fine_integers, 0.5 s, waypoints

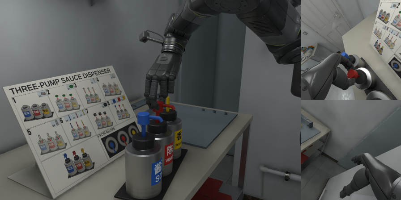R 629 -316 370, 0 0 -100, 83 56 0, 96, tips 15 -12 123, 21 106 124, 4 106 125, -13 107 122, -28 104 102. L 123 554 207, 2 1 -100, 68 -73 1, 22, tips 9 -26 124, 24 -61 125, 6 -64 125, -10 -43 56, -22 -42 51. Base. Camera -549 830 421, 90 -34 -27, -36 -93 0
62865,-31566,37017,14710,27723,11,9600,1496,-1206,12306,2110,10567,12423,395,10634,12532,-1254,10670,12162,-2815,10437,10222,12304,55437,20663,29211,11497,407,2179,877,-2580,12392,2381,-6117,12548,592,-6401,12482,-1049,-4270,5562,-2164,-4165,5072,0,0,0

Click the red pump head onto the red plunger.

62912,-31563,37001,14710,27723,10,9600,1492,-1200,12307,2112,10562,12425,393,10631,12533,-1256,10666,12164,-2816,10434,10224,12371,55373,20561,28452,13301,400,677,1222,-4419,11901,2216,-5142,12256,559,-5665,12187,-1071,-4255,5567,-2110,-4168,5072,-8,3,0
